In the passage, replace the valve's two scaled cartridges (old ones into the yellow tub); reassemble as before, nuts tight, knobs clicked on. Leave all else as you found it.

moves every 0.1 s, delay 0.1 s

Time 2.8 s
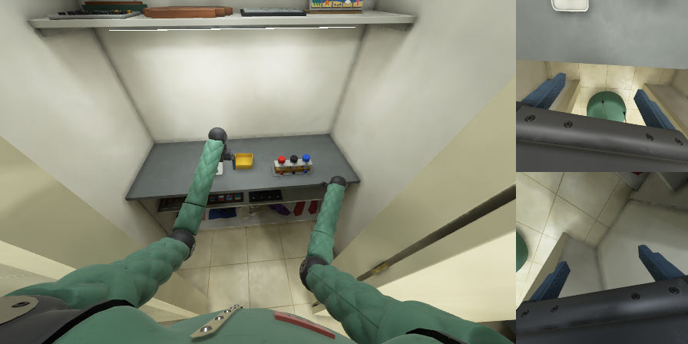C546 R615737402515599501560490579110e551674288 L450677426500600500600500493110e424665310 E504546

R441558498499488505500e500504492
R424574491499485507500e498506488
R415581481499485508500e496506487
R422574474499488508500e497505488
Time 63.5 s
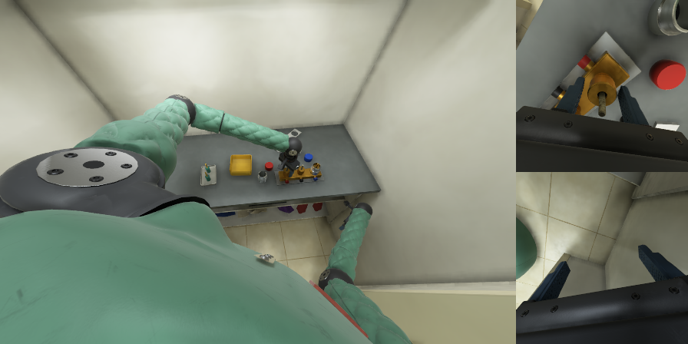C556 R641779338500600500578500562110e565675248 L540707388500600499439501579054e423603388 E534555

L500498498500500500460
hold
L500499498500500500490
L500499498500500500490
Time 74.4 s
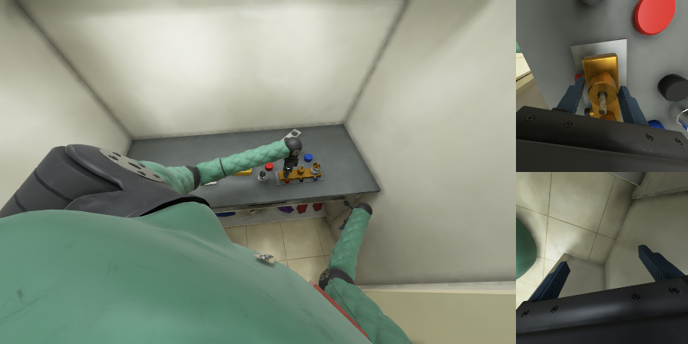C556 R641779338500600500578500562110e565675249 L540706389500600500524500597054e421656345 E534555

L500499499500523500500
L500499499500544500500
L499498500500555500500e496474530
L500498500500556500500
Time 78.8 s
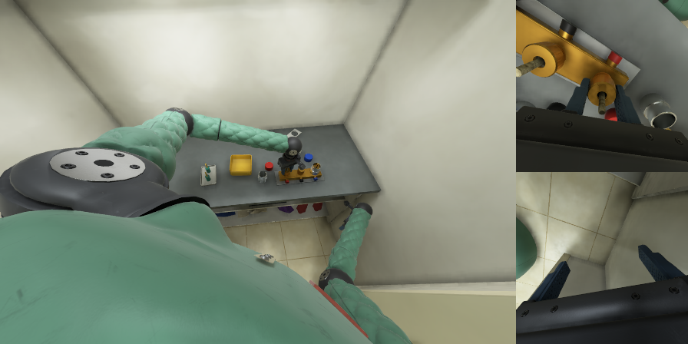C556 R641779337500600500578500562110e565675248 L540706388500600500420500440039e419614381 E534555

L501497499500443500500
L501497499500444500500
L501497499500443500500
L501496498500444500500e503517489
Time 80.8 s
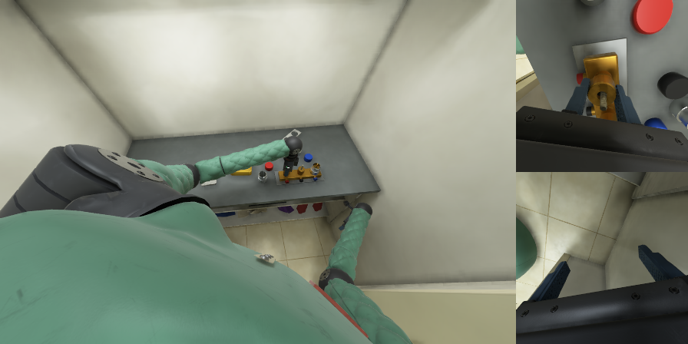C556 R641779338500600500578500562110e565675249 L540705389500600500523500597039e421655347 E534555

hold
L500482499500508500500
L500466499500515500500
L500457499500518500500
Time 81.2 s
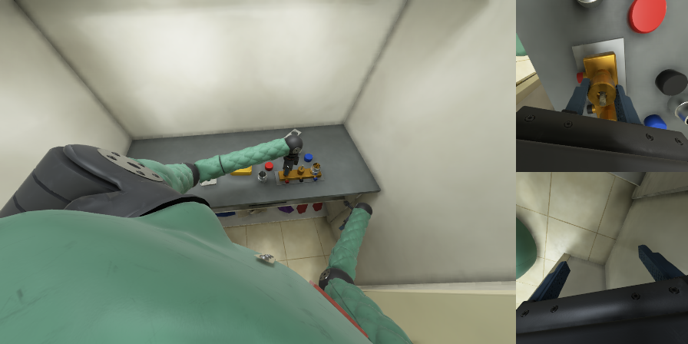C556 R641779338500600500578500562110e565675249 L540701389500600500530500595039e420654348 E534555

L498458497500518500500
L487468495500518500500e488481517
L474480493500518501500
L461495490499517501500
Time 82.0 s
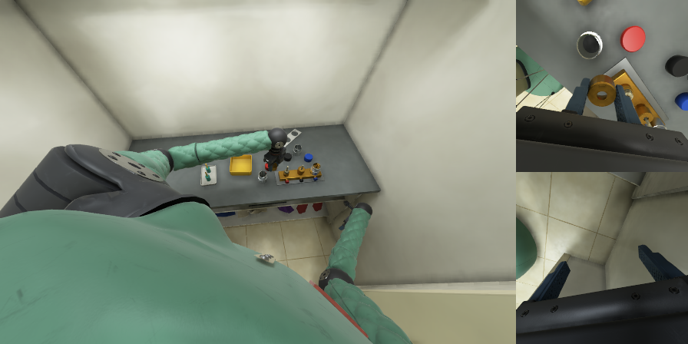C556 R642779338500600500578500562110e565675249 L517689383500600500575500566039e397639354 E534555

L457520489500517500500
L457523488500517501500e463475495
L458524489500518500500
L460527490500518500500
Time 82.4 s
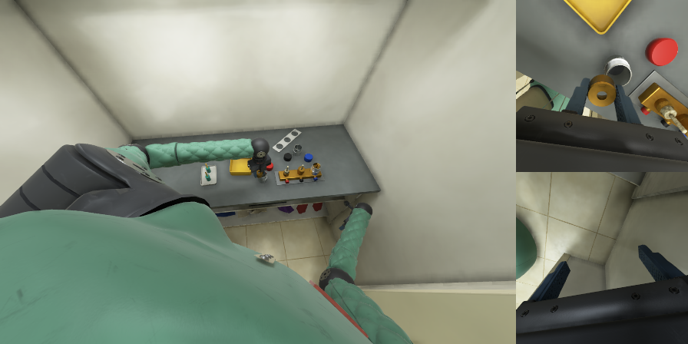C556 R642779338500600500578500562110e566675249 L499699379500600500589500545039e379628351 E534555

L464529490500518500500
L475527492500517500500
L485523495500516500500
L494514497500510501500
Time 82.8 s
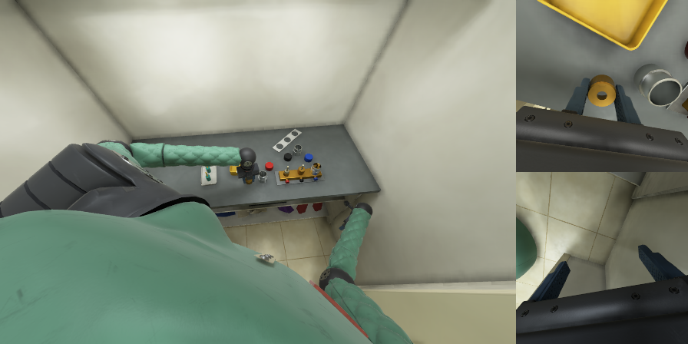C556 R642779338500600500578500562110e566675249 L485713376500600500599500517039e368620348 E534555

hold
L500498499500501500500
hold
hold
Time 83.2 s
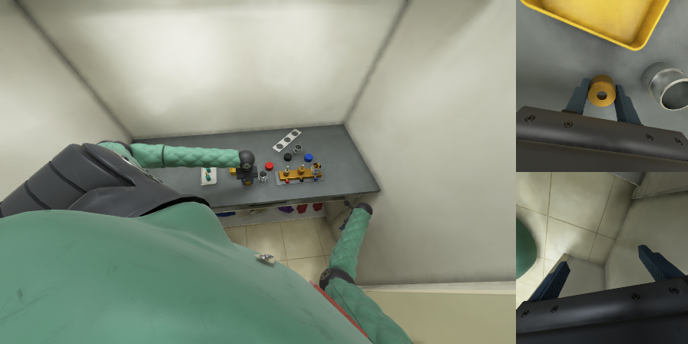C556 R642779338500600500578500562110e566675249 L484714376500600500599500513039e368620347 E534555

L500504499
L501509499
L501512498
L500510498
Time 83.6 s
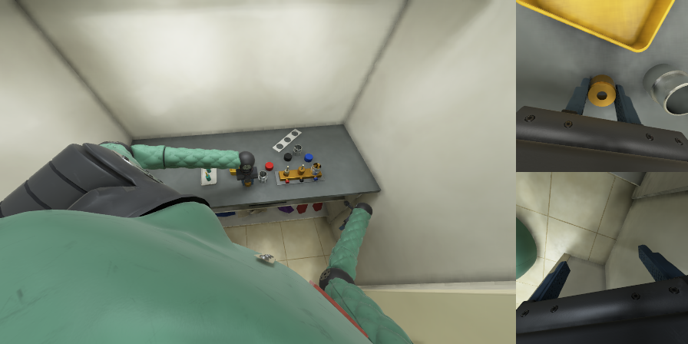C556 R642779338500600500578500562110e566675249 L485718376500600500599500514039e369622347 E534555

L500505499
hold
L501499499
hold
L500498499
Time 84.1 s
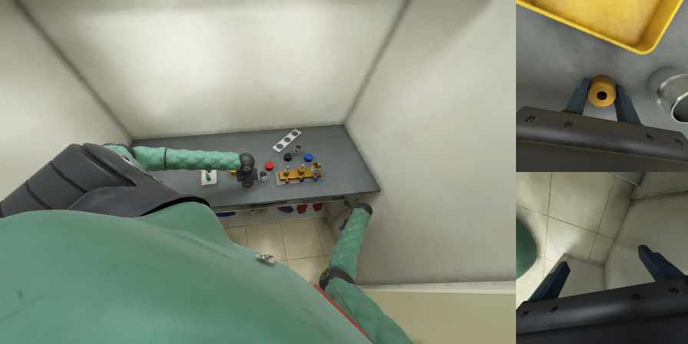C556 R642779338500600500578500562110e566675249 L484719376500600500599500514039e369623347 E534555

hold
hold
hold
L500498499500500500515
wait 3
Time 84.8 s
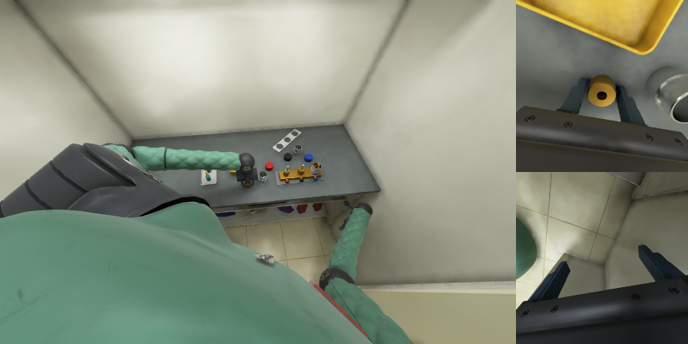C556 R642779338500600500578500562110e566675249 L484719376500600500599500514054e369623347 E534555

hold
L500486498
L501470499
L511460501
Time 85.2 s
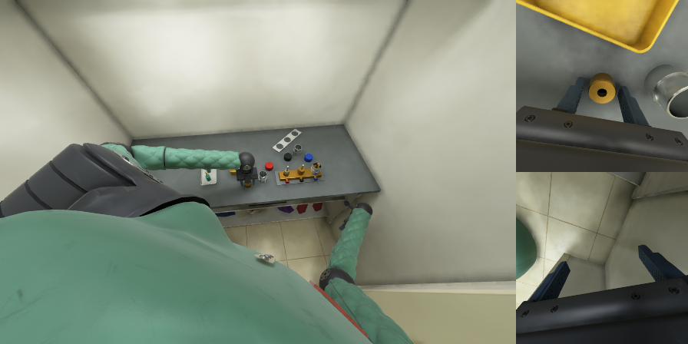C556 R642779338500600500578500562110e566675249 L485714376500600500599500514054e368620347 E534555

L523460504
L536464507
L544469509500501500500
L549474510
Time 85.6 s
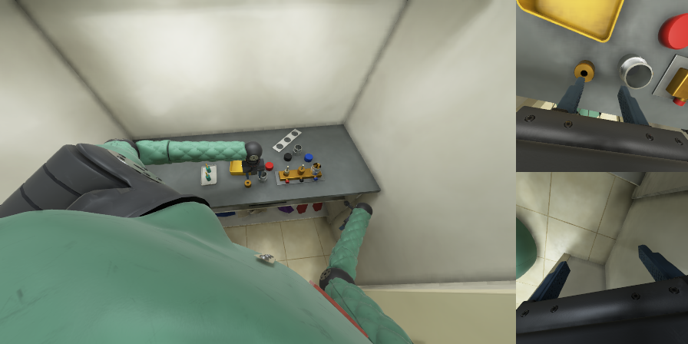C556 R642779338500600500578500562110e566675249 L498699379500600500599500513054e377624353 E534555

L550477510
L551480510e550520518
L551482510
L552483511
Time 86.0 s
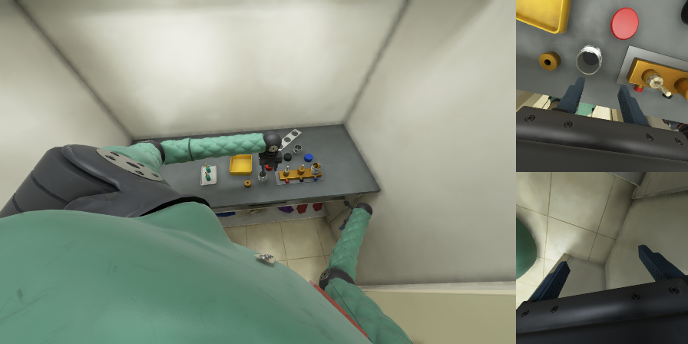C556 R642779338500600500578500562110e566675249 L517692383500600500599500513054e391631357 E534555

L553487511
L546493510501501500500
L534500506
L518501503
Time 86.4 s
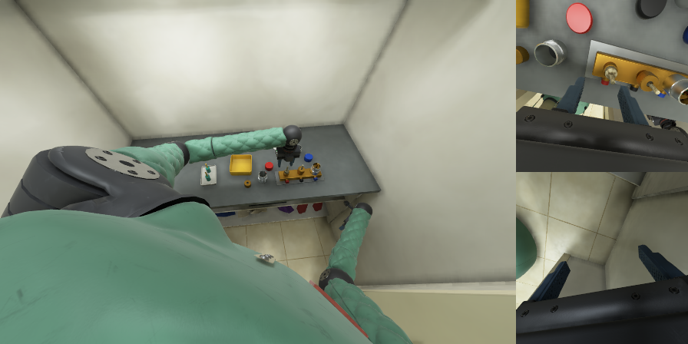C556 R641779338500600500578500562110e565675249 L538688388499600500599501512054e414638363 E534555

L506500500
hold
hold
L500510499500500500491
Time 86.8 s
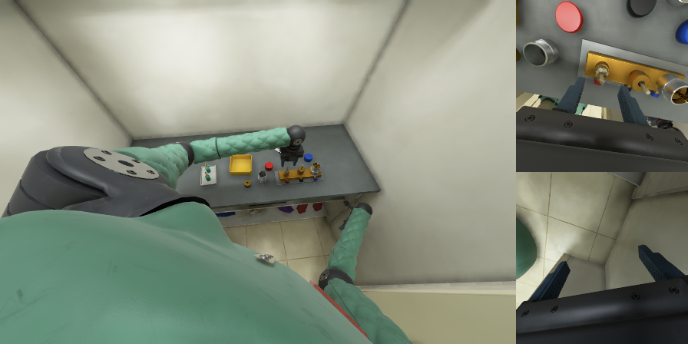C556 R641779338500600500578500562110e565675249 L540689389500600501599500512054e416639363 E534555

L500522499
L500528498
L500527499
L501523499
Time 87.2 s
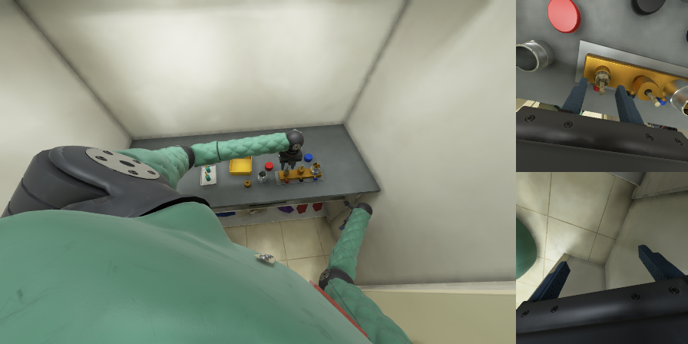C556 R641779338500600500578500562110e565675249 L540700389500600500599500512045e417642360 E534555

L500517498
L500508498e504501501
hold
hold
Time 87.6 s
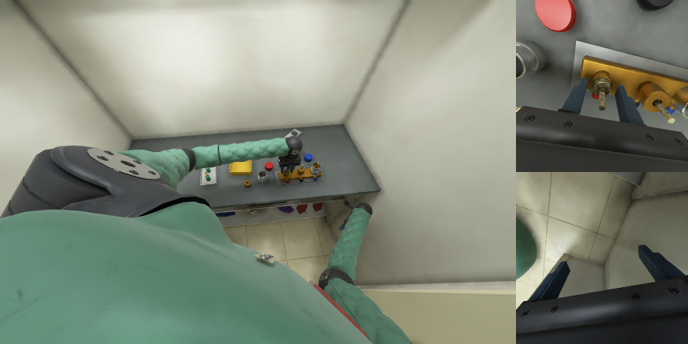C556 R641779338500600500578500562110e565675249 L540705389500600500599500512045e417643360 E534555

hold
L500498499500500500460
L500498499500500500460
L500499499500500500461
hold
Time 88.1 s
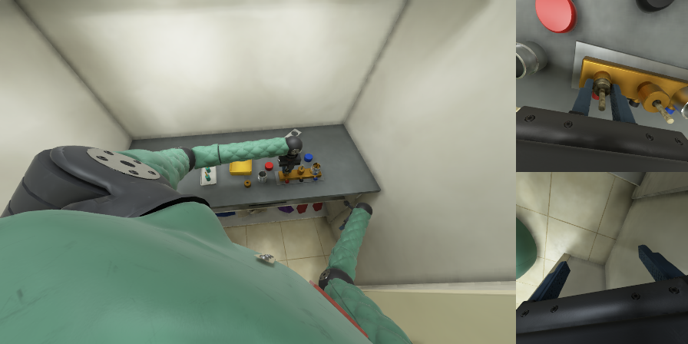C556 R641779338500600500578500562110e565675249 L540705389500600500599500512024e417643360 E534555

L500497499
L500490499
L500481499
L500470499
L496465499
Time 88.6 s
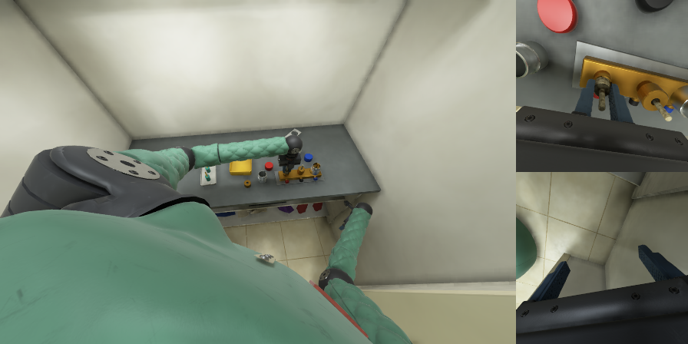C556 R641779337500600500578500562110e564675248 L539701388500600500599500512023e416641360 E534555

L482463502
L466472505
L454490508
L450499508e459480497
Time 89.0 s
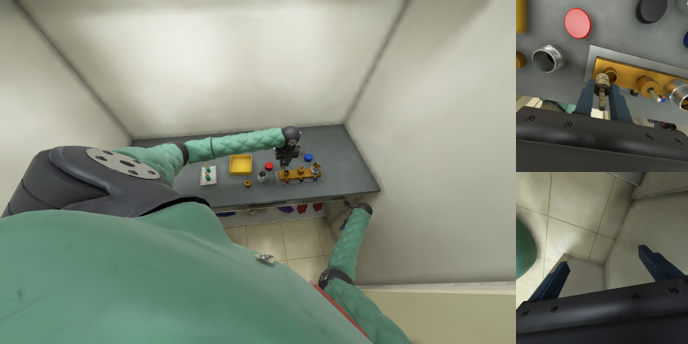C556 R641779338500600500578500562110e564675249 L532689390500600501599500512023e409637363 E534555

L450501508
L451500509
L451503508
L450504508
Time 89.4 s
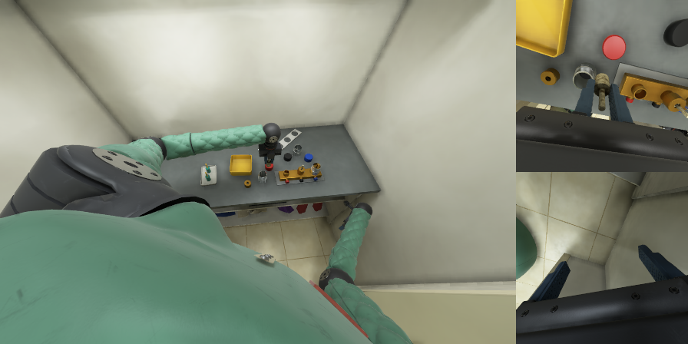C556 R642779338500600500578500562110e566675249 L511690394500600500599500512023e390627360 E534555

L449505508
L450507508
L451509509
L454511508e474475494
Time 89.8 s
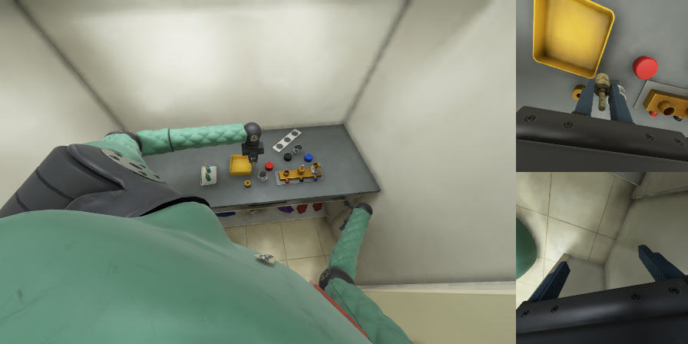C556 R642779338500600500578500562110e566675249 L487694399500600500599500512023e370613355 E534555

L462512506
L475511504
L487507501
hold
